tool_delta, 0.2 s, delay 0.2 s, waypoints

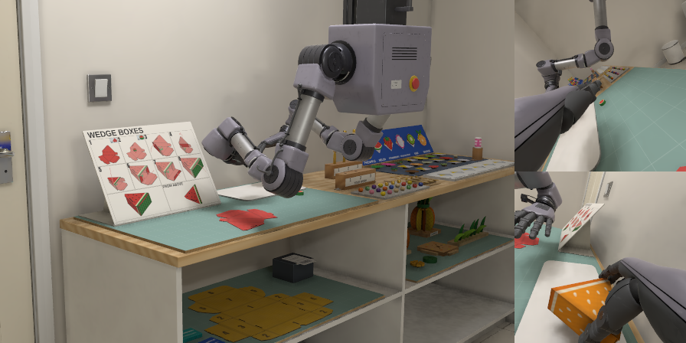R 46 401 2512, -11 94 -33, -95 -20 -22, 90, tips 15 -6 125, 26 104 125, 5 94 126, -15 93 122, -37 92 108. L 3 419 2227, 25 94 23, -69 34 -64, 29, tips 56 -104 74, 30 -143 97, 5 -153 102, -20 -145 98, -44 -122 85. Base. Camera 1297, 0 17 99, 100 0 0

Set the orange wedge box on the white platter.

R498499498501500500485t501508502i499492502m500497500r500500500l500501500 L498497501500500500501i500500500m500499500r500500501l500500500
